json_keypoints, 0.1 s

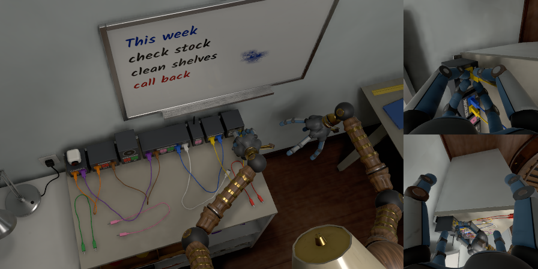R 744 -405 94, 9 49 -86, -59 73 36, 195, tips 0 -110 179, 109 0 179, 0 109 179, -109 0 179. L 857 -160 61, 79 -12 -61, -53 -64 -56, 17, tips 0 21 178, 16 0 175, 0 -15 175, -23 -3 178. Base. Camera 67 357 1755, 44 -17 -88, -29 -96 4
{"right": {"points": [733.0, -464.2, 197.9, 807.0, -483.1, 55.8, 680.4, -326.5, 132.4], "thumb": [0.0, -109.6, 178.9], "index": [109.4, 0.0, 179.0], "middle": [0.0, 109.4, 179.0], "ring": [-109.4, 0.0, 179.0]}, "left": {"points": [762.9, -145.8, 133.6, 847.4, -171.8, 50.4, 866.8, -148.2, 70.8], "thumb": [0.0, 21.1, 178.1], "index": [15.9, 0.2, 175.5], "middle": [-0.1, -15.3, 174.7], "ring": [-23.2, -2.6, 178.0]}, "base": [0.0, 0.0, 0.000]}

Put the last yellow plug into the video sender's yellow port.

{"right": {"points": [733.1, -464.1, 197.9, 807.1, -483.1, 55.9, 680.4, -326.5, 132.3]}, "left": {"points": [763.0, -148.2, 133.8, 851.3, -168.1, 54.2, 862.9, -153.9, 66.6], "thumb": [0.0, 16.6, 176.5], "index": [15.7, 0.2, 175.5], "middle": [-0.1, -15.2, 174.6], "ring": [-17.2, 2.5, 175.0]}, "base": [0.0, -0.1, 0.000]}
